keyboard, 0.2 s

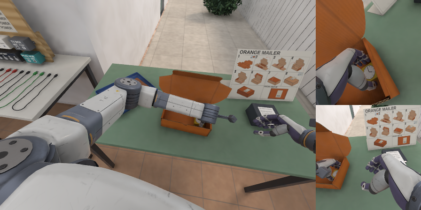R 414 466 266, -57 77 29, 46 0 89, 39, tips 15 20 124, 21 74 125, 4 74 125, -12 75 122, -27 77 109. L 238 599 386, 0 100 0, -26 0 -97, 64, tips 15 -7 125, 21 -86 126, 4 -86 125, -13 -87 122, -28 -89 109. Base. Head 24 51. Camera 1409, 0 77 64, 100 0 0

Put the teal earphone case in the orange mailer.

L> a2 r34 s4
